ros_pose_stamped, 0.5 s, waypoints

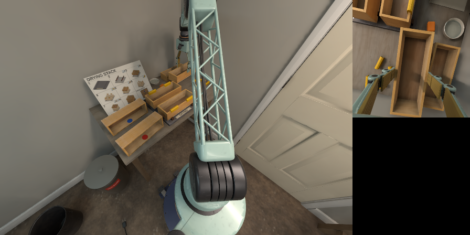R 780 -650 139, 0 -1 -100, 100 7 0, 110. Base. Camera 36 157 690, 47 -45 -76, -69 -72 0
pose: {position: {x: 0.7798, y: -0.6504, z: 0.1386}, orientation: {x: 0.683, y: 0.730, z: -0.001, w: 0.004}}
gripper: {position: 0.1099}
base: {forward: 0.0000, left: 0.0000, turn_left: 0.000}

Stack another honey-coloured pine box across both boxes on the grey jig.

pose: {position: {x: 0.7481, y: -0.5778, z: 0.2642}, orientation: {x: 0.531, y: 0.848, z: 0.001, w: 0.001}}
gripper: {position: 0.1009}
